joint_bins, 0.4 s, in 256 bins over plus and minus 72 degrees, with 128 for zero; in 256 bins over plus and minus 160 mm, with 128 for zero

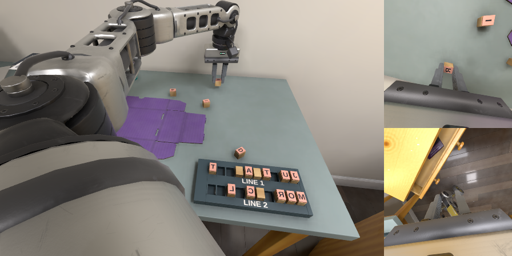R joints 94 98 -80 133 -81 101 -101, 270 -370 113, 0 0 -100, -68 -74 0, 34. L joints 89 58 -91 58 -89 88 -126, 511 487 40, 0 0 -100, -81 58 0, 21. Torso joints 311. Base. Head 54 46. Camera 87 66 385, 41 57 -72, 81 -58 0

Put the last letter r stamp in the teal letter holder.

128 128 128 128 128 128 128 78 135 132 130 142 127 136 138 0 128 128 128 128 128 128
